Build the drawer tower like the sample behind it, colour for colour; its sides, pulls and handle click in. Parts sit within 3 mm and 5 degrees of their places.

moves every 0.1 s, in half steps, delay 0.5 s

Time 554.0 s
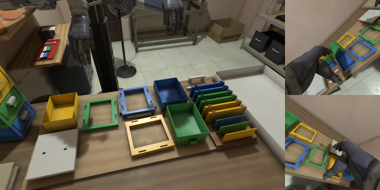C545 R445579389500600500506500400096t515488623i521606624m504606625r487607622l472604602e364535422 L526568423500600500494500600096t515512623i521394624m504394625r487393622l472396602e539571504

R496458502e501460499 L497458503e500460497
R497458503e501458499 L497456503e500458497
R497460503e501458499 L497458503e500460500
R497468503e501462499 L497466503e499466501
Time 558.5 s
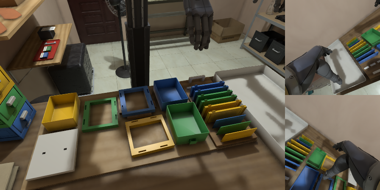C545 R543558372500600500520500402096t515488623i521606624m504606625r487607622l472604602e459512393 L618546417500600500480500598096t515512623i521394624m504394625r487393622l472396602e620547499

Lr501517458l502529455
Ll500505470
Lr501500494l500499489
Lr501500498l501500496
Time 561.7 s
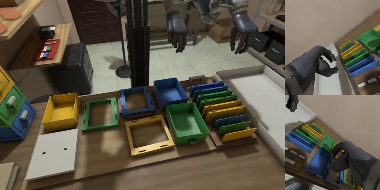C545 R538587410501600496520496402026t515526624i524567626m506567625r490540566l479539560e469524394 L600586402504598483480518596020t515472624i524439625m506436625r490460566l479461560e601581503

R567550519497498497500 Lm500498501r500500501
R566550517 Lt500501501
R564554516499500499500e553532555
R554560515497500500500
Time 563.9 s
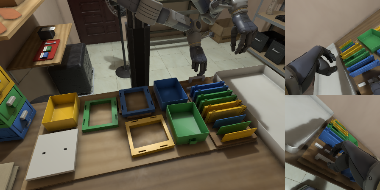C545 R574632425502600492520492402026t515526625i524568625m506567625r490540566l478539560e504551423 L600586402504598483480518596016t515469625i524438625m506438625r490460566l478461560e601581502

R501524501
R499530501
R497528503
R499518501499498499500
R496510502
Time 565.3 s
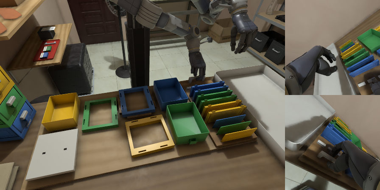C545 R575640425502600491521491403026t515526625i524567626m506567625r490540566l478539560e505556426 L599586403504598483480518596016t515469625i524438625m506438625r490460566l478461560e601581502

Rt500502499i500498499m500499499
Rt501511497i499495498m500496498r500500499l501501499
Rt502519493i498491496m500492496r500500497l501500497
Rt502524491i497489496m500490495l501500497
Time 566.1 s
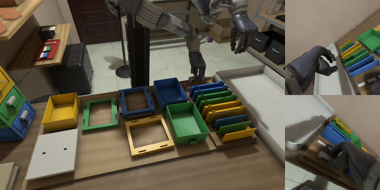C545 R575640425502600491521491403010t515534625i524558626m506559625r490540565l479539559e504556426 L599586403504598483480518596016t515469625i524438625m506438625r490460566l478461560e601581502

R496432502
R494408497t503523491i497489496r500501497l500501498
R484394494e484444461
R459402476e468440446
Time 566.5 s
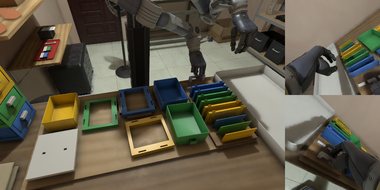C545 R575638425502600491521491403008t515535624i524558625m507558625r490540561l479539555e505555426 L599586403504598483480518596016t515469625i524438625m506438625r490460566l478461560e601581502

R432422459r499501499l500501499e449450434
R412454445e429466429
R400480437e412480430
R397492435r500501499l500501499e406484437
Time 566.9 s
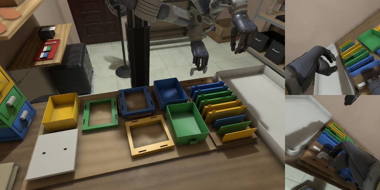C545 R574622425502600491521491403008t515535624i525558625m507559625r491540558l479540553e504547421 L599586403503598483480518596016t515469625i524438625m506438625r490460566l478461560e601581503

R398494436e405478447
R397494437e399478456
R397496437e392480460
R398496436e387474472
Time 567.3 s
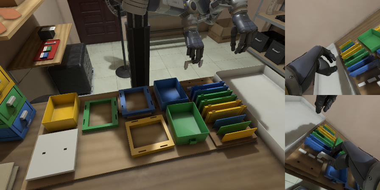C545 R559607415502600491521491403008t515535624i524558626m507559625r490541557l479541552e492536407 L599586403504598483480518596016t515469625i524438625m506438625r490460566l478461560e601582502

R398494436e388472483
R398494436e384474493
R397494437e384474505
R397494437e383468514
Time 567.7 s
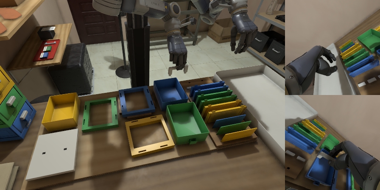C545 R537606401502600491521491403008t515535624i524558626m507559625r490542556l478542551e471532394 L599586403503598483480518596016t515469625i524438625m506438625r490460566l478461560e601581503

R397494435499502501500e386464523
R398494436e397470532
R398494436t504523491i497488496r500501499e400468541 L499500501
R397494437500500500500e407468547
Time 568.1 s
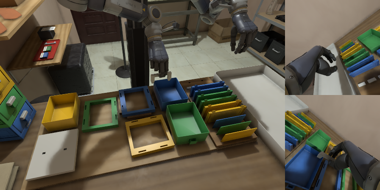C545 R516606386502600492521491403008t515535624i524558626m507559625r490542556l478542551e445526390 L599586403504598483480518596016t515469625i524438625m506438625r490460566l478461560e601582503

R396494436e421468550
R398494436e428480551
R398494436e426502554
R398492436e431514554
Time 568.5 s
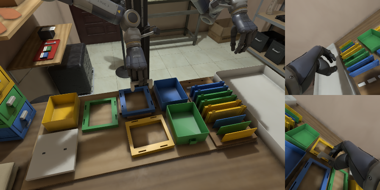C545 R494604372502600491520491402008t515535624i524558626m507559625r490542556l478542551e421519395 L599586403504598483480518596016t515469625i524438625m506438625r490460566l478461560e601582503

R397494437e444514549
R400494437e462504538
R400494437e473504529
R398494436e478508523
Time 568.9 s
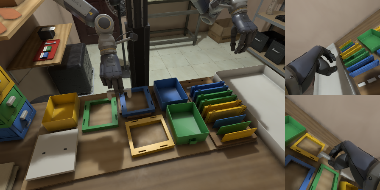C545 R472604358502600491520491402008t516535624i524558626m507558625r490543556l478542551e403513405 L599586403504598483480518596016t515469625i524438625m506438625r490460566l478461560e601582503

R400494437e484516515
R400492437e489518509
R400496437
R401510439
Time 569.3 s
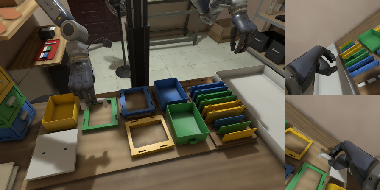C545 R450602343502600491520491402008t516535624i524558626m507558625r490543556l478542551e390515416 L599586403504598483480518596016t515469625i524438625m506438625r490460566l478461560e601582503

R412532445
R435568461
R461594477e520586481
R483596492e523570481
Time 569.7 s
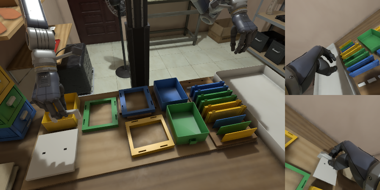C545 R428601329502600491520491402008t516535624i524558626m507558625r490543556l478542551e386517420 L599586403504598483480518596016t515469625i524438625m506438625r490460566l478461560e600582503

R497582500
R502556504
R502532504
R500518503
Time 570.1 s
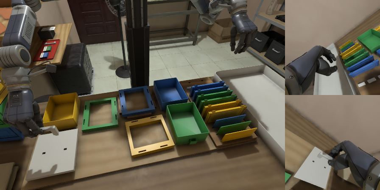C545 R411612318503600492520491402008t516535624i524558626m507558625r490543556l478542551e385535419 L599586402504598483480518596016t515469625i524438625m506438625r490460566l478461560e601582503

R501512501
hold
hold
hold
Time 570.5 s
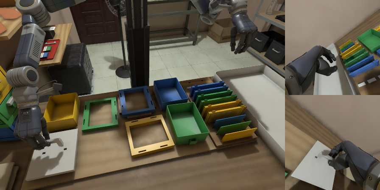C545 R410628317502600491520491402008t516535624i524558626m507558625r490543556l478542551e389548418 L599586402504598483480518596016t515469625i524438625m506438625r490460566l478461560e601582503

hold
hold
hold
R503498503
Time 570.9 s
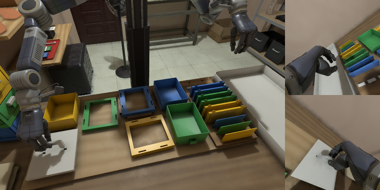C545 R410630317502600491520491402008t516535624i524558626m507558625r490543556l478542551e391551417 L599586402504598483480518596016t515469625i524438625m506438625r490460566l478461560e601582503

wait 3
R503498497504498498500
R505498494510498495500
R507500495
R503502500
R500504503
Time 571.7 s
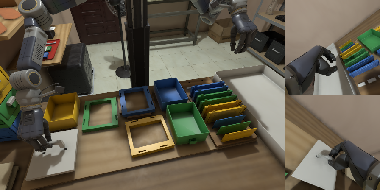C545 R410630317502600491520491402008t516535624i524558626m507558625r490543556l478542551e390550417 L599586402504598483480518596016t515469625i524438625m506438625r490460566l478461560e601582503

R500504503
R500506503
R501510501
R501514501
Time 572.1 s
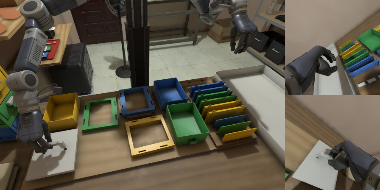C545 R411630316504600496521495402008t516535624i524558626m507558625r490543556l478542551e393552415 L599586402504598483480518596016t515469625i524438625m506438625r490460566l478461560e601582503

R500516503
hold
hold
R500504503t503527489i497485494m499488495
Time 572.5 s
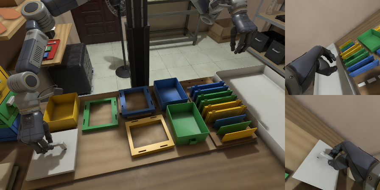C545 R411632316504600495521495402008t516535624i524558626m507558625r490543556l478542551e393553415 L599586403504598483480518596016t515469625i524438625m506438625r490460566l478461560e601582503

R500508503t505538480i496479490m499482491
R500512503t505539479
R500520503t505540478i496478490m497481490
R502526504m495481490
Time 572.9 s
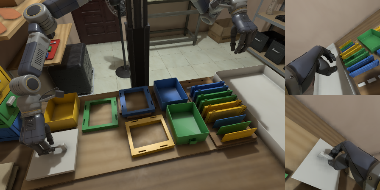C545 R411634316504600495521494402008t516535624i524558626m506558625r490543556l478542551e394555415 L599586403504598483480518596016t515469625i524438625m506438625r490460566l478461560e601582503

R502532504
R502534504
R503532506
hold
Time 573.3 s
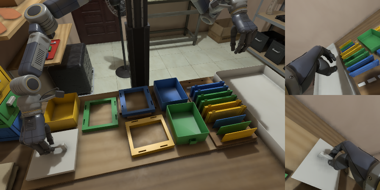C545 R411635316504600495521494402007t516535624i523557625m510557625r490543556l478542551e395555415 L599586403504598483480518596016t515469625i524438625m506438625r490460566l478461560e601582503

R503530506
R503518506
R502508504e499492499
R502506504
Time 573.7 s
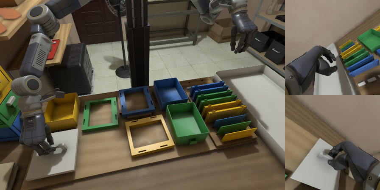C545 R411635316504600494520493402007t516535624i526557625m507557625r490543556l478542551e396557414 L600586403503598482480518596016t515469625i524438625m506438625r490460566l478461560e601582502

hold
hold
R503502506t504538480i493481491m498482490
R503498506t503534484i494483493m498484492
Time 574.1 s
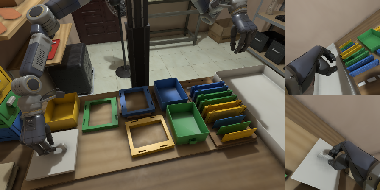C545 R411635316504600494520493402007t516535624i527557626m507557625r490543556l478542551e396556415 L599586403504598483480518596016t515469625i524438625m506438625r490460566l478461560e601582502

R502494504t504531486i497484493m499485493
R500490503t505529487m501486493
R500490503t503528488i498485494m499487493
Rt503527489i497486494
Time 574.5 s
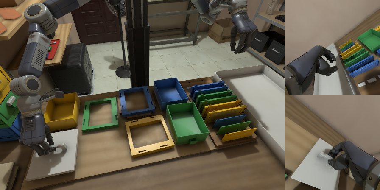C545 R411635316504600495520494402007t516535624i527557626m507557625r490543556l478542551e395555414 L599586403504598483480518596016t515469625i524438625m506438625r490460566l478461560e601581503

Rt503526490i497487495m498487494
Ri497488496
Rt503525490m498488494
hold
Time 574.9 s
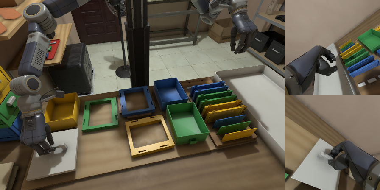C545 R412634316504600496521495402008t515535624i524557626m506558625r490543556l478542551e394554415 L599586402504598483480518596016t515469625i524438625m506438625r490460566l478461560e600581503

Ri497488495
Rt502522492i497489496m499489495
R499498501t501510497i499495498m500495498 L497506503
R499500501500504500500t500499500i501500500m500501500 L492514500
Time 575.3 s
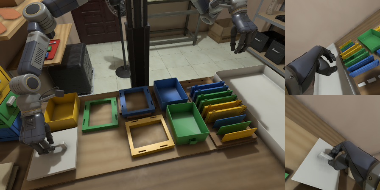C545 R411634316504600495521495402008t515534625i524557626m507558626r490543556l478542551e394554415 L599586403504598483480518596016t515469625i524438625m506438625r490460566l478461560e600581503

Rt500499500i501502500m500502500 L482530499
R500500500500502500500t500498500i500503500m500503500 L470550497
R499500501500502500500t500497500i500504500m500504500 L462568494
R500498503t500492500i499510500m500508500r500499502l500499501 L456580495500498500500e438544511
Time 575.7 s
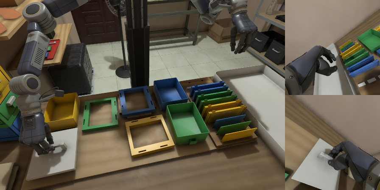C545 R411634316504600495521495402008t515534624i524558626m506558625r490543556l478542551e394554415 L599586402504598483480518596016t515469625i524438625m506438625r490460566l478461560e600581503

R500490503t500491500i499511500m500510500r500498506l501498505 L452586493e435540514
R500480503i499508499r500499504l500499504 L450586492e447528516
R502462504r500498504l501498504 L456578492e481504518
R505444507r500499505l501498503 L466570496e515486516
